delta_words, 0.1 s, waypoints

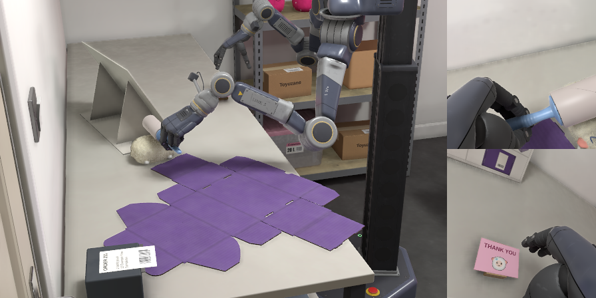R 16 666 2213, 0 100 0, -100 0 8, 96, tips 15 -12 123, 21 106 124, 4 106 125, -13 107 122, -28 104 102. L -176 712 1602, -27 94 22, 82 10 56, 0, tips 16 -42 122, 23 -51 124, 5 -46 119, -10 -43 55, -22 -42 51. Base. Camera 792, -1 41 91, 100 3 0

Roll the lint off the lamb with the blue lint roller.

R away 1 tipaway 0 L right 13 up 42 away 6 tipaway 0t506470484i494524487m499509494r500500500l501502502 B500500500
